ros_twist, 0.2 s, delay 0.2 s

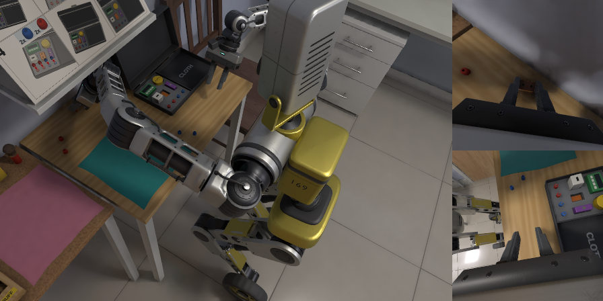R 330 -167 80, 1 53 -85, 100 -1 0, 32. L 685 124 28, 59 26 -76, 41 -91 0, 31. Base. Camera -42 586 939, 20 -52 -83, -87 -48 9

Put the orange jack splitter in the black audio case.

right_twist: {linear: {x: 0.000, y: 0.000, z: 0.000}, angular: {x: 0.00, y: 0.00, z: 0.00}}
right_gripper: {position: 0.032}
left_twist: {linear: {x: -0.169, y: -0.100, z: 0.038}, angular: {x: 0.02, y: 0.00, z: -1.05}}
left_gripper: {position: 0.021}
cmd_vel: {linear: {x: 0.000, y: 0.000}, angular: {z: 0.00}}
